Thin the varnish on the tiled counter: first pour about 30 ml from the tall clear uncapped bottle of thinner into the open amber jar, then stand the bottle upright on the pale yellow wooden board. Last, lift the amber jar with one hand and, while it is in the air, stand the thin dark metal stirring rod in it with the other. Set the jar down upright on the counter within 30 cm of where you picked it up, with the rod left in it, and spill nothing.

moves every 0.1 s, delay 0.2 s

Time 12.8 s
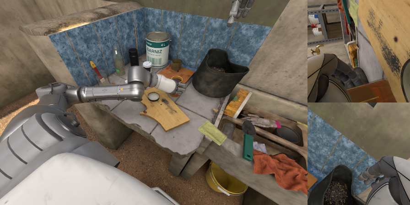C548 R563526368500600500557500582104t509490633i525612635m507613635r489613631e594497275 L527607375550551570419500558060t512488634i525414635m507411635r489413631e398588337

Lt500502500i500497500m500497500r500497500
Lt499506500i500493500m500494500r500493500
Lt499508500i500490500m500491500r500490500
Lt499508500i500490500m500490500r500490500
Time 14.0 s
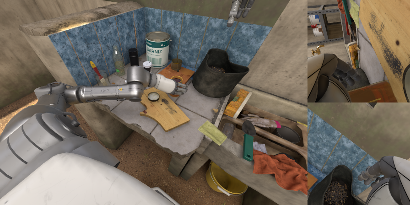C548 R563526368500600500557500582104t509490633i525612635m507613635r489613631e594497275 L526605374550551570419500558091t510503634i525395636m507396635r489395631e397588336

L482473485500497500500e485487493
L482467495500494500500e485474498
L483463505500492500500e485445506
L485458515501490500500e487436508
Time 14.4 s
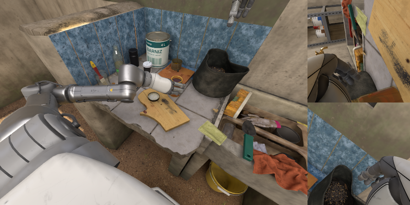C548 R563526368500600500557500582104t509490633i525612635m507613635r489613631e594497275 L519597367549551571418500557095t510505634i525393635m507394635r489393631e390583333

L485456521501488500500
L486454525501488500500
L485455525501487500500
L482461524501486500500
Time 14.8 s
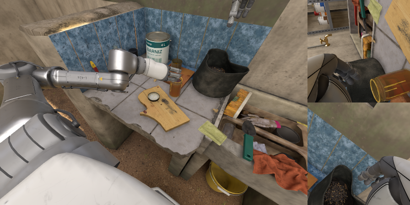C548 R563526368500600500557500582104t509490633i525612635m507613635r489613631e594497275 L512581373539550577411500545095t510505634i525393635m507394635r489393631e385561335

L479472523501486500500
L474485521501485500500
L470498520501483500500
L466511519501482500500
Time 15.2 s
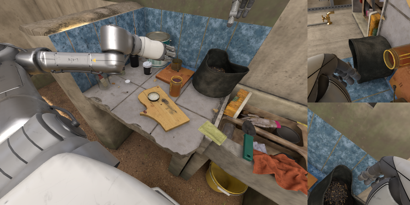C548 R563526368500600500557500582104t509490633i525612635m507613635r489613631e594497275 L504566384523550583404500527095t510505634i525393635m507394635r489393631e383548334

L463520518501481500500
L461524517501480501500
L461525517501480501500
L461525518501480501500
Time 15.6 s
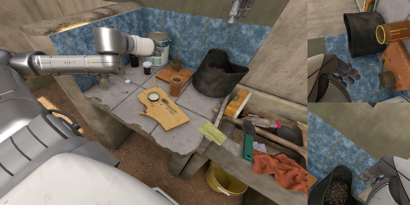C548 R563526368500600500557500582104t509490633i525612635m507613635r489613631e594497275 L490569393502550587400500503095t510505634i525393635m507394635r489393631e380552330

L462525518501480500500
L462525517501481500500
L462525517501481501500
L465522516501483501500
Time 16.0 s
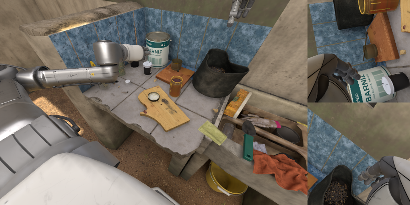C548 R563526368500600500557500582104t509490633i525612635m507613635r489613631e594497275 L473579401478549584403500475095t510505634i525393635m507394635r489393631e378563326

L471518513501485501500
L479514509501489501500
L487509506501493501500
L494504502500496501500
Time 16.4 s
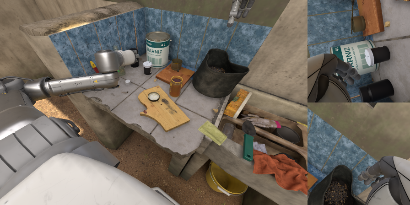C548 R563526368500600500557500582104t509490633i525612635m507613635r489613631e595497275 L457588408458548577412500452095t510505634i525393635m507394635r489393631e377572323

hold
hold
hold
L498501502t500498500i500501500r500502500
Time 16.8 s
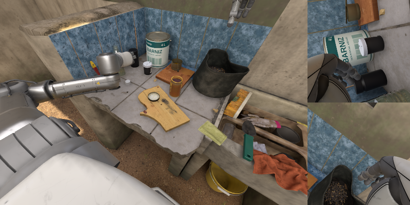C548 R563526368500600500557500582104t509490633i525612635m507613635r489613631e595497275 L453591410452548574416500446095t510505634i525393635m507394635r489393631e378575323

L495504506t500493501i500503501m500502500
L491507512t500498500i500501500m500501500r500501500
L488510516t500497500i500502500m500501500r500503500
L487513519t500491501i499505500m500503500r500505500
